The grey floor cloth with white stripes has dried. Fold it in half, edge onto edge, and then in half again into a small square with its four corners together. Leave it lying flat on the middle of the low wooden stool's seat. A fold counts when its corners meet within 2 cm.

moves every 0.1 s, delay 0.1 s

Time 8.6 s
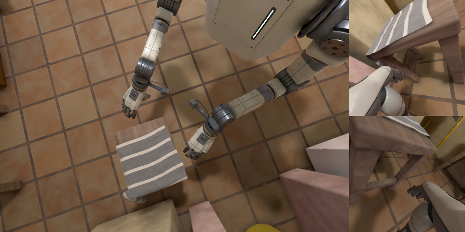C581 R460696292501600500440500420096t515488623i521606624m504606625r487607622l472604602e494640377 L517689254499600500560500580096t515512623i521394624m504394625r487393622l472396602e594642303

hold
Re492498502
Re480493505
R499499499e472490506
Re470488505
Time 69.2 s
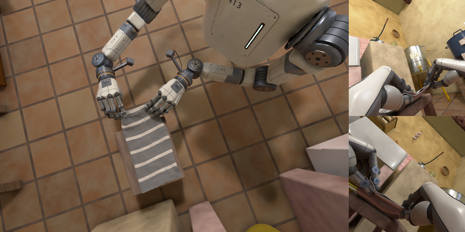C581 R452656276529542414518409462000t515540625i522552626m502546626r487547621l472549610e473645373 L475656283427543446512585551000t515461625i522449626m504452626r488453621l473451610e579655304

Le488497466
Le487495467
Le485493468
Le483491471
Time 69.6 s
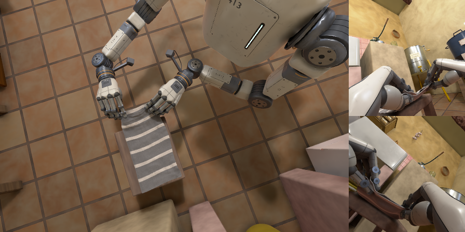C581 R452656276529542414518409462000t515540625i522552626m502546626r487547621l472549610e473644373 L475656283427543446512585551000t515461625i522449626m504452626r488453621l473451610e575654293

Le481489472
Le480487474
Le479485476
Le478484479
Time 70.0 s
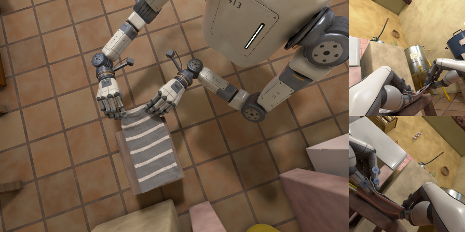C581 R452656276529542414518409462000t515540625i522552626m502546626r487547621l472549610e473644373 L475656283427543446512585551000t515461625i522449626m504452626r488453621l473451610e566649280

R498500504501499501500 L498500504502500501500
R496499510502498502500 L496499510505501502500
R494497515503498502500 L494498515507501504500
R493496519504497503500 L493496518510500506500
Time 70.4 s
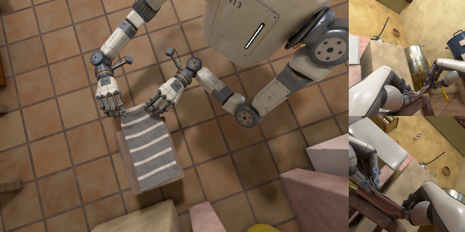C581 R451656279530543415520410461000t515540625i522552626m502546626r487547621l472549610e472643374 L474656285426543448511584554000t515461625i522449626m504452626r488453621l473451610e560646277

R493494518506496504500 L494494516512500507500
R495491512507496504500 L495492511513500508500e494501509
R499487503508497505500 L498488504514499508500
R502483495510497507500 L502483495515499507500
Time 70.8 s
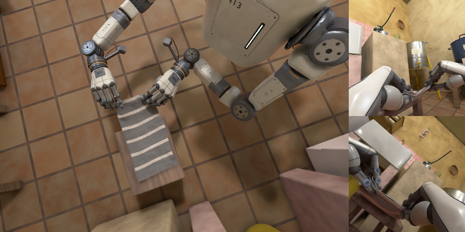C581 R448653286531552420526415455000t515540625i522552626m502546626r487547621l472549610e468638380 L471654292422544455503574567000t515461625i521449626m504452626r488453621l473451610e557647282

R504478487511497508500e482483501 L505480487515498507500
R507475480511497508500 L506478481515497508500
R509476476512498508500 L507478479515497508500
R509479476512498508500 L508481478516497507500
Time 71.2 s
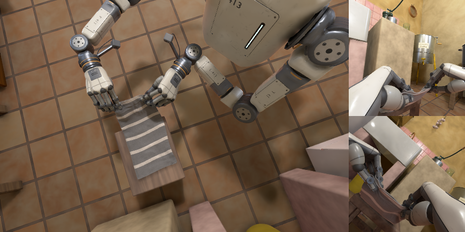C581 R450645281528567432537427443000t515541625i522552626m502546626r487547621l472549610e460631381 L472645288418544463494557582000t515461625i521449626m504452626r488453621l473451610e559647280

R508483477511498508500 L508485478516496506500
R508487477511499508500 L508489478516496506500e507499492
R509490477511500508500 L508492478516496505500t504466483
R509491477510500508500 L507493478516496505500
